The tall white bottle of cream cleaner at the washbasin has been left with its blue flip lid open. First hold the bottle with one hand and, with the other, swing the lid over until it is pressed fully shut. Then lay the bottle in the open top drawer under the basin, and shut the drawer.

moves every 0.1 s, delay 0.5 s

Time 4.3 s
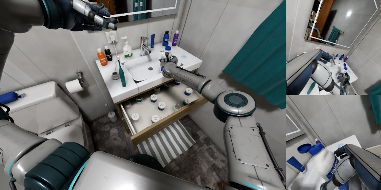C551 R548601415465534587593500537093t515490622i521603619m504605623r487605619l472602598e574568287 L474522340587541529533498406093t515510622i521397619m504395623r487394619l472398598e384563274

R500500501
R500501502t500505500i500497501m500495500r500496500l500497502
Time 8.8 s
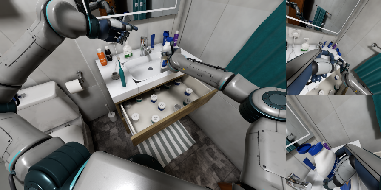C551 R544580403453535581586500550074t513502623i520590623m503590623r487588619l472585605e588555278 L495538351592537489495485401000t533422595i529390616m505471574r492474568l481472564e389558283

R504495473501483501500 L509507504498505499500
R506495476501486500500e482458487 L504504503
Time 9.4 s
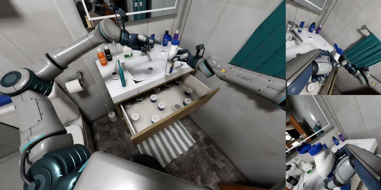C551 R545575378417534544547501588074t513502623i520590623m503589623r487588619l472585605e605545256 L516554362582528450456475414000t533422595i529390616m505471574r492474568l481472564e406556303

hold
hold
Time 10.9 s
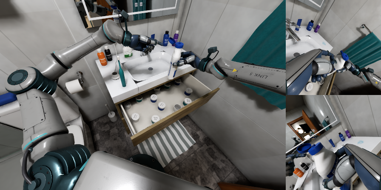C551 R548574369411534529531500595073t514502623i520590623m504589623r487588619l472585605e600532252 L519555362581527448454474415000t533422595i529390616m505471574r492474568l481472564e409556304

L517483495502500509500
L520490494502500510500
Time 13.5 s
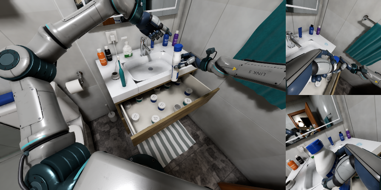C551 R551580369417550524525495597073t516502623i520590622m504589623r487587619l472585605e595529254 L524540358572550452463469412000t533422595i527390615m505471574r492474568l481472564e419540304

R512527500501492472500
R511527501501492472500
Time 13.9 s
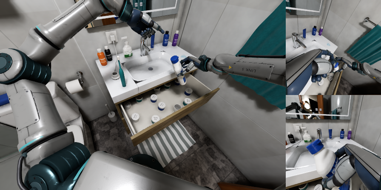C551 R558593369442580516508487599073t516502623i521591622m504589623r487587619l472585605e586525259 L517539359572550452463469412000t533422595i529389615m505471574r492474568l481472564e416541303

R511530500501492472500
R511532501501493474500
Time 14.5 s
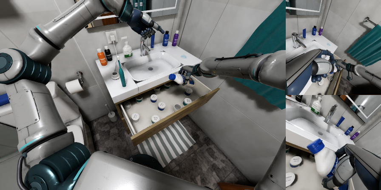C551 R569613370498599511481489598073t516502623i521591622m504589623r487586619l472585605e571524267 L517539359572550452463469412000t533422595i529389615m505471574r492474568l481472564e416541303

R505552511500500499500
R498547513
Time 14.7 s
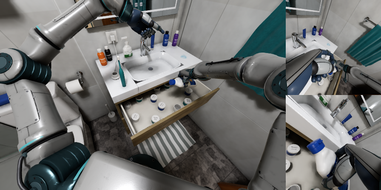C551 R572620370517598512473493596073t516502623i521591622m504589623r487586619l472585605e566526271 L517539359572550452463469412000t533422595i529389615m505471574r492474568l481472564e416541303

R491542515
R487538516
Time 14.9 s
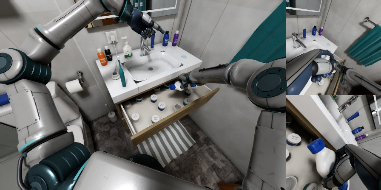C551 R575630371529595513469496595073t516502623i521591622m505589623r487586619l472585605e565531275 L517539359572550452463469412000t533422595i529389615m505471574r492474568l481472564e416541303

R484534516
R483533514
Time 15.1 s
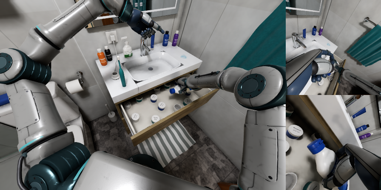C551 R578642372531594513468497595073t516502623i521591622m505589623r487586619l472585605e568539280 L517539359572550452463469412000t533422595i529389615m505471574r492474568l481472564e416541303

R485529511
R489524507
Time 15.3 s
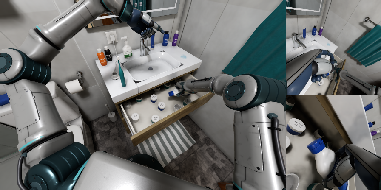C551 R577652375532594513468498595073t516502623i521591622m505589623r487586619l472585605e568548284 L517539359572550452463469412000t533422595i529389615m505471574r492474568l481472564e416541303

R494515504
R497509501
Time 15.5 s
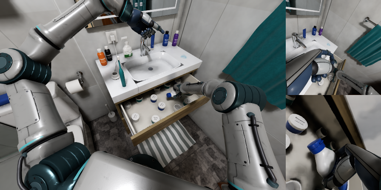C551 R575661379532594513468498595073t516502623i521591622m505589623r487586619l472585605e565558287 L517539359572550452463469412000t533422595i529389615m505471574r492474568l481472564e416541303

R500503500
Rt498540492m499486499r501494500
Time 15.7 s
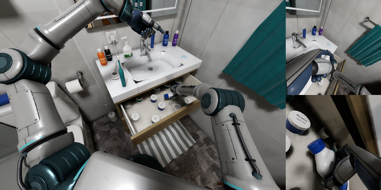C551 R572669382532594513468498595073t516502623i521591622m505589623r487586619l472585605e561566289 L517539359572550452463469412000t533422595i529389615m505471574r492474568l481472564e416541303

hold
hold
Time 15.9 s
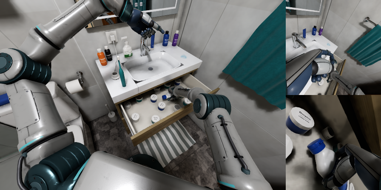C551 R569675384532594513468498595073t516502623i521591622m505589623r487586619l472585605e559573290 L517539359572550452463469412000t533422595i529389615m505471574r492474568l481472564e416541303

hold
hold
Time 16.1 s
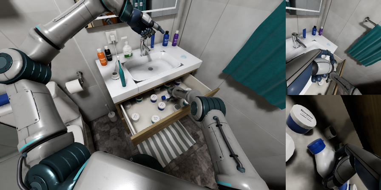C551 R568677384531594513468497595073t516502623i521591622m505589623r487586619l472585605e558577290 L517539359572550452463469412000t533422595i529389615m505471574r492474568l481472564e416541303

R500497500
hold
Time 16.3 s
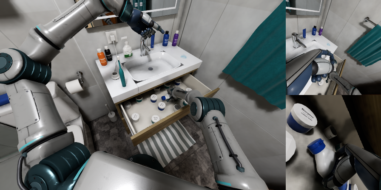C551 R568678384531594513468497595073t515502623i521591622m505590623r487586619l472585605e558577290 L517539359572550452463469412000t533422595i529389615m505471574r492474568l481472564e416541303

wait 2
R500499500
R500501500
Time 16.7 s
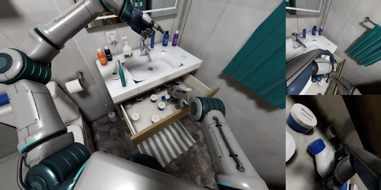C551 R569678384531594513468497595073t515502623i521591622m504590623r487586619l472585605e558577290 L517539359572550452463469412000t533422595i529389615m505471574r492474568l481472564e416541303

R499503499
R499504499
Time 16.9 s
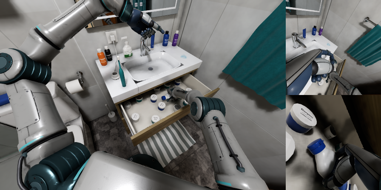C551 R569678384531594513468497595073t515502623i521591622m504590623r487586619l472585605e558577290 L517539359572550452463469412000t533422595i529389615m505471574r492474568l481472564e416541303

R499504500
R500504500
R500504500
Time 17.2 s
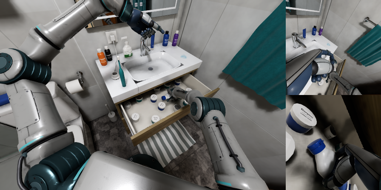C551 R569678384531594513468497595073t515502623i521591622m504590623r487586619l472585605e558577290 L517539359572550452463469412000t533422595i529389615m505471574r492474568l481472564e416541303

R500505499
R499506499
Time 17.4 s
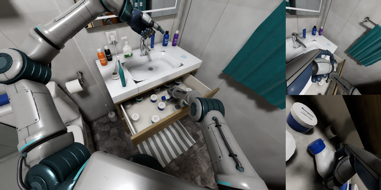C551 R569679384531594513469497595073t515502623i521591622m504590623r487586619l472585605e558578290 L517539359572550452463469412000t533422595i529389615m505471574r492474568l481472564e416541303

R500498500500500500500
hold
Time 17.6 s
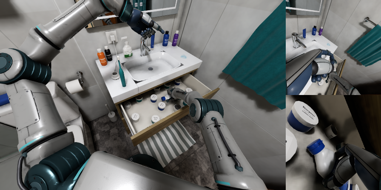C551 R569680384531594513468497595073t515502623i521591623m504590623r487586619l472585605e558580290 L517539359572550452463469412000t533422595i529389615m505471574r492474568l481472564e416541303

hold
hold
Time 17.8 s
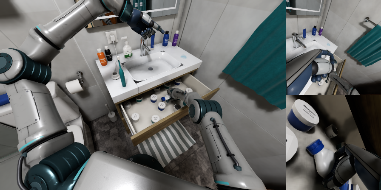C551 R569681385532594513468497595073t515502623i521591623m504590623r487587619l472585605e558581290 L517539359572550452463469412000t533422595i529389615m505471574r492474568l481472564e416541303

hold
hold
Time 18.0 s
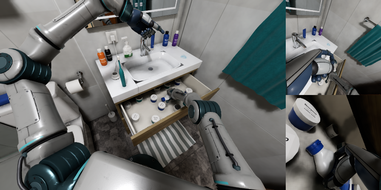C551 R569682385532594514468497595073t514502623i521590623m504590623r487587619l472585605e558582290 L517539359572550452463469412000t533422595i529389615m505471574r492474568l481472564e416541303

Rt500538493i500481501r502493501
R500500500t500519499i500491501m500493500r501497500
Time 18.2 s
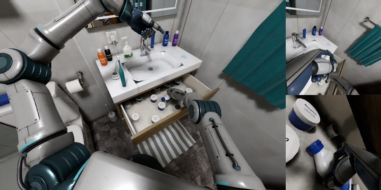C551 R569681384532594513468497595073t514502623i521590623m504590623r487587619l472585605e558581290 L517539359572550452463469412000t533422595i529389615m505471574r492474568l481472564e416541303

Rt500499500i500501500m500501500r499500500
Rt500498500i500502500m500502500r499502500l500502499
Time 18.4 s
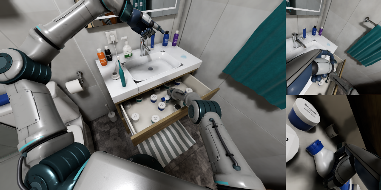C551 R569681384532594513468497595073t514502623i521590623m504590623r487587619l472585605e558581290 L517539359572550452463469412000t533422595i529389615m505471574r492474568l481472564e416541303

Rt500496500i500504499m500504500r500504500l500504499
Rt500490498i500510497m500512499r500515500l500513495
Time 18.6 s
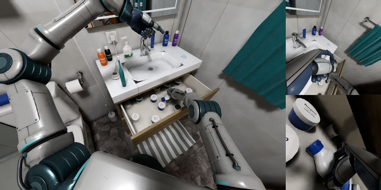C551 R569681384532594514468497595073t514502623i521590623m504590623r487587619l472585605e558581290 L517539359572550452463469412000t533422595i529389615m505471574r492474568l481472564e416541303

Rt501490499i500511497r501515500
Rt501495499i500506498r500510500l500509496
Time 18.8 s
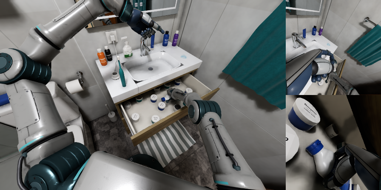C551 R569682384532594514468497595074t514502623i522591622m504590624r488588619l472585605e558581290 L517539359572550452463469412000t533422595i529389615m505471574r492474568l481472564e416541303

Rt501500500i500501500m500502500r500502500l500504498
hold
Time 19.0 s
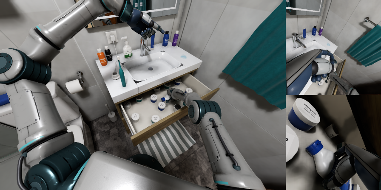C551 R569681385532594514468497595079t514499623i522593622m504592624r487589619l472587605e558581290 L517539359572550452463469412000t533422595i529389615m505471574r492474568l481472564e416541303

Rt500501500
hold
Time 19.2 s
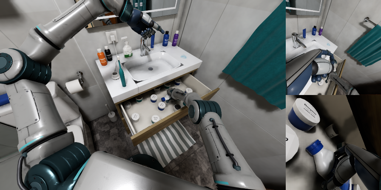C551 R569681385532594514468497595091t514493622i522599620m504599623r487598620l472594602e558581290 L517539359572550452463469412000t533422595i529389615m505471574r492474568l481472564e416541303

R500499500
R500494500
